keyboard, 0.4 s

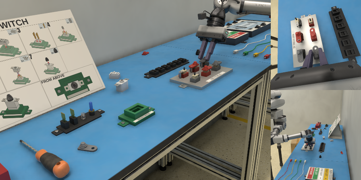R 251 328 1052, -38 83 -41, -73 1 69, 19. Base. Camera 379, -2 40 92, 100 6 0

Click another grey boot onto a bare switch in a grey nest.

> a1 f11 s1 x11
